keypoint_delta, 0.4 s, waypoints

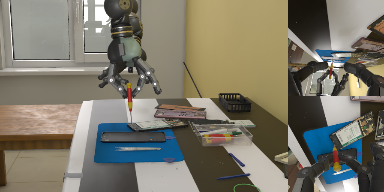R -39 246 1128, 13 99 -12, 99 -13 -5, 5, tips 0 -13 144, 23 78 145, 0 10 146, -23 78 145. L -33 263 1324, 4 71 -71, 100 0 5, 29, tips 0 24 129, 23 -102 129, 0 -23 131, -23 -103 129. Base. Camera 1051, 0 22 97, 100 0 0

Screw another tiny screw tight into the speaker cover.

R500499495510500503498502514t500519490i500501500m500469482r500500500 L501499499503503502494502502t500500500i500501501m500500500r500500500 B500500499
